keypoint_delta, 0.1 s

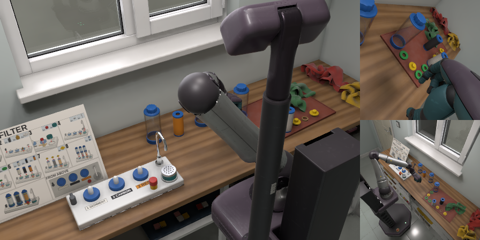R 142 886 1158, 9 99 -8, 63 0 77, 33, tips 15 13 125, 15 80 125, 6 44 74, -10 40 66, -22 39 60. Base. Camera 1868, -2 61 79, 100 4 0

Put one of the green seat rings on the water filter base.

R553524525509499493506498506t500500500i500500500m500500500r500500500l500500500 B500500500
